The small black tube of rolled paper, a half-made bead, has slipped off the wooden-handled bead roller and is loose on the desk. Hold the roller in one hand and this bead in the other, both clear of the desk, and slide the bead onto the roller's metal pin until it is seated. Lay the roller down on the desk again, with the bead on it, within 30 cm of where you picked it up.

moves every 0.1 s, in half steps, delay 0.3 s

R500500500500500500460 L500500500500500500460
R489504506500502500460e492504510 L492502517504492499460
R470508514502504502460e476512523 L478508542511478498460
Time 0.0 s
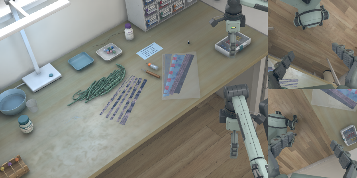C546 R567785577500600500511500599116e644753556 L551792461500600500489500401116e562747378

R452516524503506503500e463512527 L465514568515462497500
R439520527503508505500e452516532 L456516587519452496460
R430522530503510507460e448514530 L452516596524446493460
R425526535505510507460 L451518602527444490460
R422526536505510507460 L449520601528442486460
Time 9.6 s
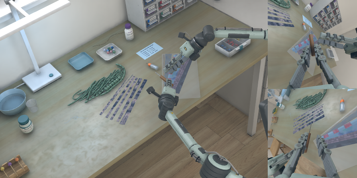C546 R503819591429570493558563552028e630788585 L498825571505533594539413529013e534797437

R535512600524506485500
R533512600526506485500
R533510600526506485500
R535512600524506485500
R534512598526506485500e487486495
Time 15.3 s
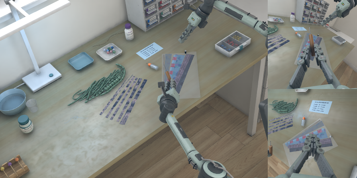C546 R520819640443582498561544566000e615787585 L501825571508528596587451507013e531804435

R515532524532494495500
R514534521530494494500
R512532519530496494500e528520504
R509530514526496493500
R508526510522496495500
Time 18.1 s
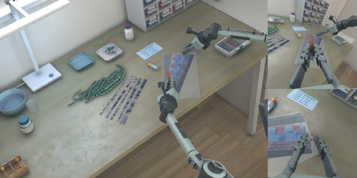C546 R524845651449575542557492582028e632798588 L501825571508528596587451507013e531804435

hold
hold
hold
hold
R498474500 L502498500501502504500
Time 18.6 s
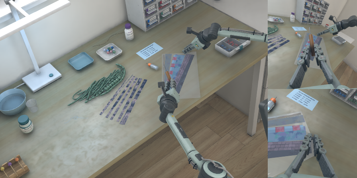C546 R524845651449575542557492582007e632798588 L501825571508528596587451507013e531804435

R499446496498500502500 L502496500504504509500
R498428483489498502500e494490499 L502496500506504511500
R492424470481496504500e488490499 L503496503507504514500
R491434459472496506500 L505496503506506518500
R488448450468496507500 L505496503508506518500
R487454448465496509500 L505496503508506518500
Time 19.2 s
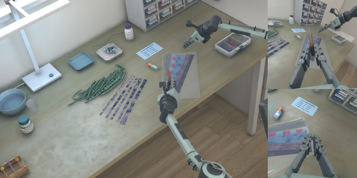C546 R523833648448577537556498583007e632797588 L501824572509526596590457503013e530805435

R487454448465496509500 L506496501508506518500
R489452448465494509500 L506496501508506520500
R487454446465494509500 L505498503508508520500
R487454446465496509500 L505498503508508518500
R489454448465496509500 L505496503508506518500
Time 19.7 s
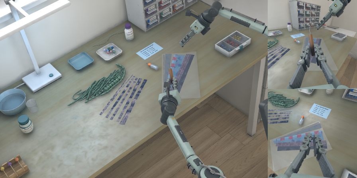C546 R520818634441580511552528581007e628795588 L503823572510520597596473495013e529809434

R489452448465496509500 L505496503508506518500
R489454448465494509500 L506498501508506518500
R489456448466494507500 L506496501507506516500
R489460448468496507500 L504496501505504513500
R488478444474498507500 L503498503506504511500
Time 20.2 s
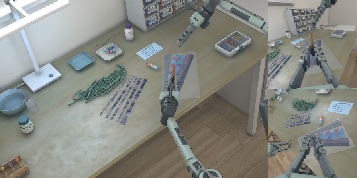C546 R517805620434573483545557569007e624791587 L504823573513515598599492488013e529815434

R488502444481498504500 L503500503506504510500
R488516454489498504500 L503498503505502507500
R491522465 L504498501503502507500
R498514481
hold
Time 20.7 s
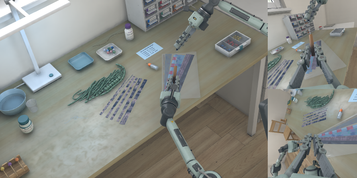C546 R513800605432563464540574554007e623792587 L505822574516511598599504484013e529819435

R500500500
hold
hold
R504502499502500500500
R507504495504500499500e510504500
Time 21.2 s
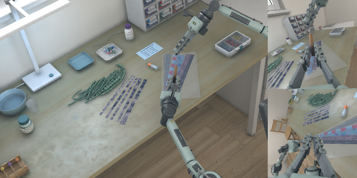C546 R513802602431563463539575554007e625796588 L506822574516510598598507483013e529819435

R505504495
R503502497
hold
hold
hold
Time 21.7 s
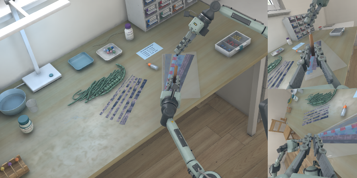C546 R514803601431564465539573556007e626797588 L506822574516510598598507483013e529819435

R500500500
R498502498
R499504496
R499504496
hold
R501502496
R499504496
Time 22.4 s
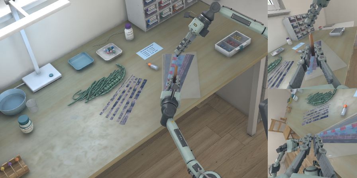C546 R513803600432564465539573556007e626798589 L506822574516510598598507483013e529819435

R499506496
R499506494
R497506493
R498508491
R498508491
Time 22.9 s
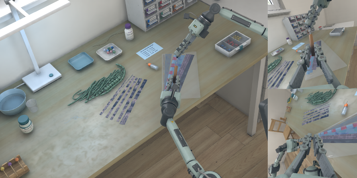C546 R513804599431564464539573555007e627799589 L506822574516510598598507483013e529819435

R498508491
R498508491
R498508491
R499506494
R499506494
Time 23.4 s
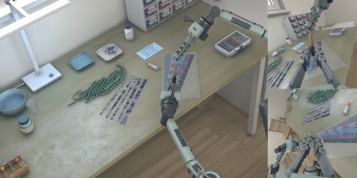C546 R513806597432564464539573556007e627801589 L506822574516510598598507483013e529819435

R498508491
R497506493
R499502496
hold
R500502498
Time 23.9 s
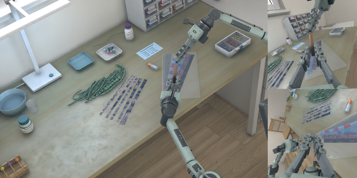C546 R512808595431564465539573556007e627804590 L506822574516511598598507483013e529819435

hold
R500502498500500500523
hold
hold
hold
hold
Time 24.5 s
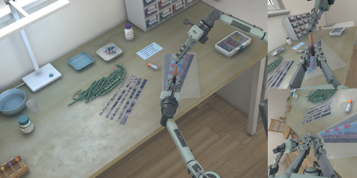C546 R512808595431563465539573555007e627805590 L506822573516511598598507483013e529819435

L500500502
hold
hold
R507492506
R522480513
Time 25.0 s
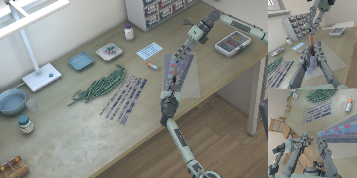C546 R512809594431563465539573555030e627805590 L506822574516510598598507483013e529819435

R535466520 L495506493498498500500
R541458529 L486514479492494498500
R541454538500500500529 L478518471486490499500
R537454545 L471516473478484497500
R531458546 L467514474475480494500
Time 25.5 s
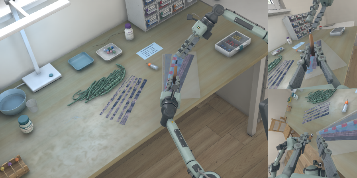C546 R518803598431563465539573555030e628806590 L505823573515512598599506484013e529819435

R526464541 L463514471473478494500
R521470533 L461514471471476494500
R517476526 L461514473471476494500
R511484517 L463514473471478494500
R504494509 L461514471471478494500
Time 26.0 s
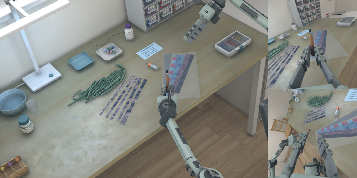C546 R527792609431563464539574555040e629797588 L496827565499532595600500501013e528804428

L463512471470476495500
L463512471472476496500
L465514472473478494500
L465520472473478494500
L472532477479482495500e512508527
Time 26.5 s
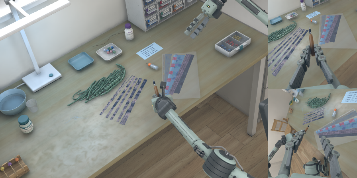C546 R529789612431563465539573556059e628793587 L486831557483557581597498523013e536784433

L483548486486488499500e494524511
L491556494494494501500e485528501
L498548500498498500500e484528497
L500532500e487522495
L500516500e491514496
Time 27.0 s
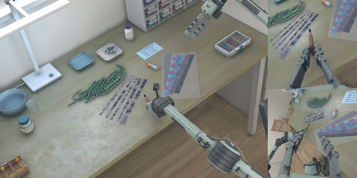C546 R529789612431563465539573556059e628793587 L478840551474571565593500538013e541784440

L500506500e495506497
Le498502498
hold
hold
hold
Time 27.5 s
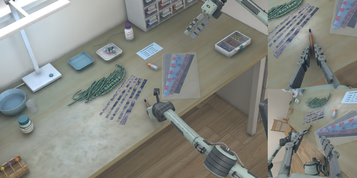C546 R529789612431563465539573555059e628793587 L478846551473572564592500538013e538789440

L500500500500500500515
hold
hold
hold
hold
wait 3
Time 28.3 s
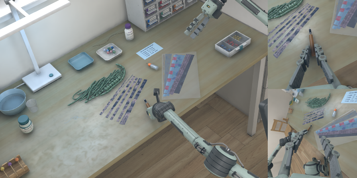C546 R529789612431563465539573555059e628793587 L478846551473572564592500538019e538789440

L503486497
L504464493e495488485
L505440487
L509426479
R500500500 L510422475500500500532
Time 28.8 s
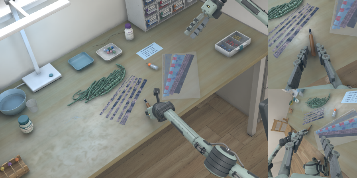C546 R529789612431563465539573555059e628793587 L479845551474572564592500538028e538788439

L511430476
L509444479
L507456485
L504470491
hold
